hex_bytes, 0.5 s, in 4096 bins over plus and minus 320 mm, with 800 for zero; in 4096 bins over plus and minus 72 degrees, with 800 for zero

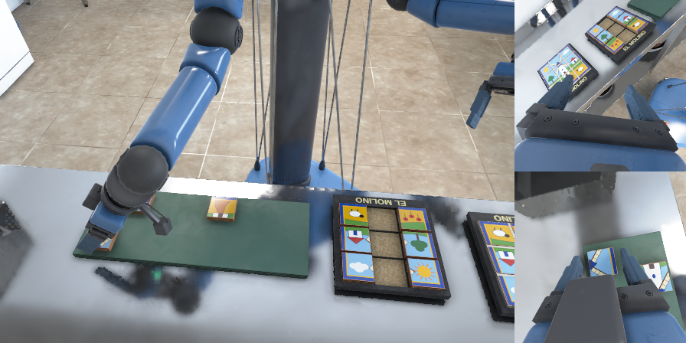R -315 595 421, -60 79 8, 13 -1 99, 72. L 467 487 578, -42 66 -63, -55 37 75, 94. Base. Camera 642, -1 73 69, 100 1 0

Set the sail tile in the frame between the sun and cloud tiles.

7EA7FE8398078017F64BE800800800800800800000800800800
